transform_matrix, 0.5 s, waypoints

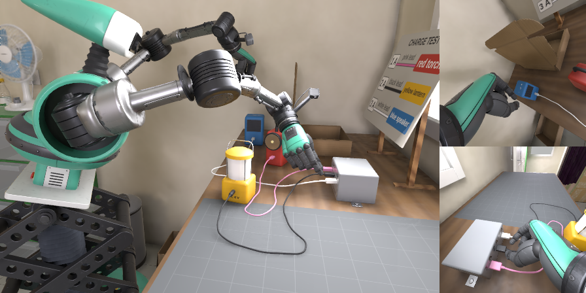R 666 -288 61, 48 -33 -81, -59 -81 -2, 6, tips 15 31 124, 15 62 125, 7 42 72, -10 41 63, -21 40 57. L 600 84 252, -3 20 -98, -93 -36 -4, 0, tips 15 -38 124, 17 -57 125, 6 -43 74, -10 -40 66, -22 -39 59. Base. Camera 182 -909 351, 30 91 -29, 95 -32 -1
right matrix: 0.643 -0.593 0.485 0.666 -0.490 -0.805 -0.334 -0.288 0.588 -0.023 -0.808 0.061; gripper: 0.006; thumb: 0.015 0.031 0.124; index: 0.015 0.062 0.125; middle: 0.007 0.042 0.072; ring: -0.010 0.041 0.063; little: -0.021 0.040 0.057
left matrix: 0.362 -0.931 -0.032 0.600 -0.910 -0.361 0.202 0.084 -0.200 -0.044 -0.979 0.252; gripper: 0.000; thumb: 0.015 -0.038 0.124; index: 0.017 -0.057 0.125; middle: 0.006 -0.043 0.074; ring: -0.010 -0.040 0.066; little: -0.022 -0.039 0.059
base: 0.000 0.000 0.000

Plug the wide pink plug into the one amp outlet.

right matrix: 0.656 -0.572 0.492 0.648 -0.474 -0.820 -0.322 -0.316 0.588 -0.022 -0.809 0.063; gripper: 0.005; thumb: 0.015 0.032 0.124; middle: 0.006 0.042 0.073; ring: -0.010 0.040 0.066; little: -0.021 0.040 0.059
left matrix: 0.360 -0.933 -0.020 0.600 -0.914 -0.357 0.192 0.085 -0.186 -0.050 -0.981 0.253; thumb: 0.015 -0.037 0.124; little: -0.021 -0.040 0.059
